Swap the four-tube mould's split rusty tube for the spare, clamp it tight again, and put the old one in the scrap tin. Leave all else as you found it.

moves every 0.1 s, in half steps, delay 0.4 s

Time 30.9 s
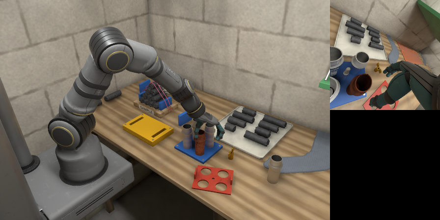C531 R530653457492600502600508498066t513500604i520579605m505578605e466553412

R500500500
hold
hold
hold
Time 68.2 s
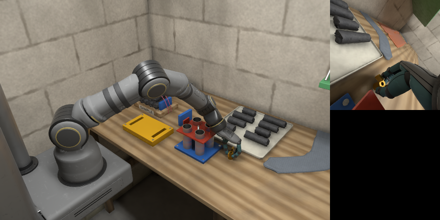C531 R554677458500600499584500446013t513523605i521549606m506549606e487582427

R495470504500502500500t501510498
R488438508500506500500
R476406515500510500500t501509498i498494498
R466384521500516500500
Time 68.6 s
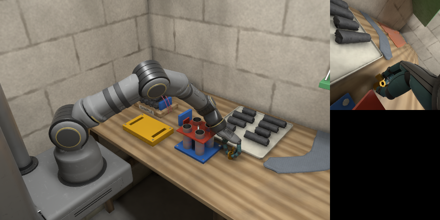C531 R554677458500600499584500446012t513525604i521549605m505549605e487582427

R457374526500518500500t501511497i498493498m500495498e458438497
R451374529500522500500t501512496i499492497e457444500
R435394538500528500500t501513496i499491497e461456510
R420422548498536501500m500495498
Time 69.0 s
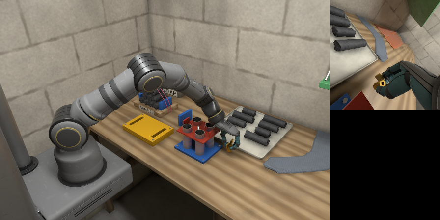C531 R552666460500600500582500443011t513525604i520550606m505549605e484576426

R409464557498540501500
R411496556500540503500i498492497
R426516545500534500500
R444522533500526500500
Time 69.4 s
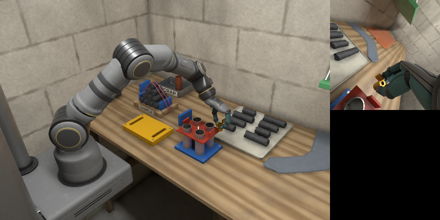C531 R543646465501600500573500432011t512525604i520549605m505549605e477566426

R467516517
R485508507t502509498i499494498m500497499
hold
R500500500
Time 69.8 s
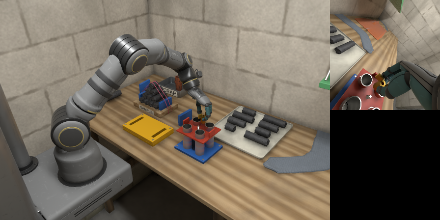C531 R528645474500600500556500417011t512525604i520549605m505549605e474565433

hold
hold
hold
R499508498502500499500
